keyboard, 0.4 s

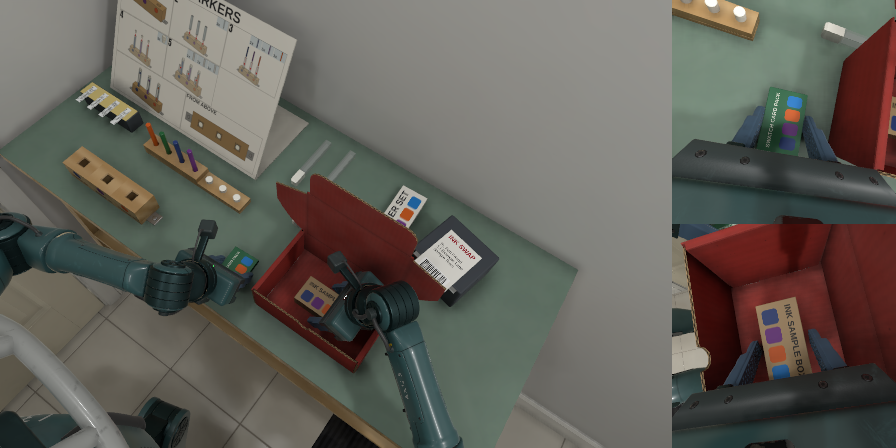R 36 847 290, -41 86 29, 57 0 82, 66. L -141 852 357, 29 83 48, 86 0 -51, 53. Base. Camera 869, 5 88 47, 100 -6 0

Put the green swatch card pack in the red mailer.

R> d1 r22 s2 e1 L> d1 r20 e1 x10
